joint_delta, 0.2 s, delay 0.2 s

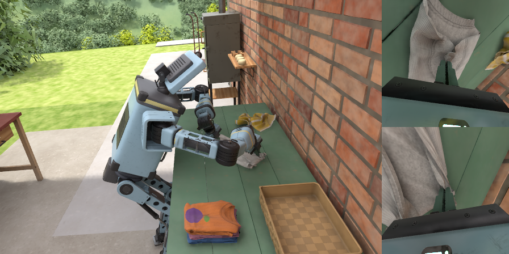R joints 108 43 -92 99 -118 57 -52, 610 -173 808, 44 22 -87, 78 38 49, 3. L joints 115 9 -105 115 58 -100 45, 435 30 816, 45 24 -86, 77 39 51, 3. Torso joints 368. Base. Camera -7 -1469 1717, 16 88 -45, 97 -22 -9

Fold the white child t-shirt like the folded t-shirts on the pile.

R509489497487523524486515 L496513516498517515483508 B500500500
